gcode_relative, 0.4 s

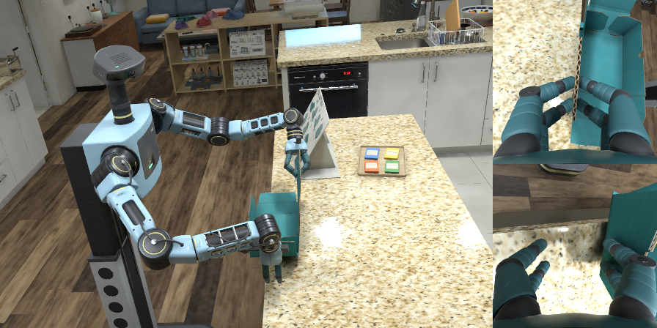R 522 -252 974, 0 40 -92, 0 92 40, 76, tips 18 -46 131, 19 47 131, -19 47 131, -19 -47 131. L 611 149 1072, 3 -64 -77, -99 -13 7, 0, tips 18 9 126, 19 -5 124, -19 -7 126, -19 6 126. Base. Camera 631 -1441 1969, -12 88 -46, 99 8 -10

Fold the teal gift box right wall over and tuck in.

T1 G91 G1 X0.0 Y37.4 Z6.6 A6.2 B0.2 C0.0 S60.8
T1 M100 (thumb) 0.0 6.6 -11.4
T1 M100 (index) 0.0 -6.0 -10.4
T1 M100 (middle) 0.0 -6.2 -9.8
T1 M100 (ring) 0.0 6.3 -8.2
